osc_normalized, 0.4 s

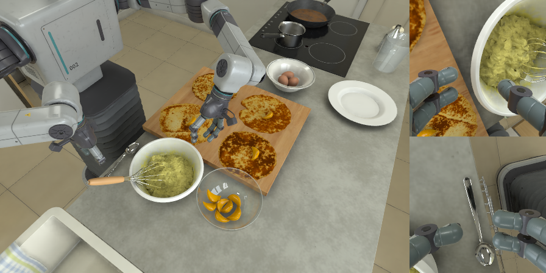R 367 -267 108, -1 0 -100, -98 18 1, 26, tips 0 -22 129, 12 21 131, -12 21 131. L 617 -44 137, -16 -39 -91, -34 -84 42, 40, tips 0 29 146, 12 -28 147, -12 -28 147. Camera 883 -449 761, -33 52 -79, 84 54 0

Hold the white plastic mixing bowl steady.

[0.051, 0.001, -0.246, 0.004, -0.004, 0.193, 0.58, 0.000, 0.000, 0.000, 0.000, 0.000, 0.000, 0.000, 0.000, 0.000, 0.000, 0.000, 0.000, 0.000, 0.000, 0.000, 0.36, 0.000, 0.000, 0.000, 0.000, 0.000, 0.000, 0.000, 0.000, 0.000]
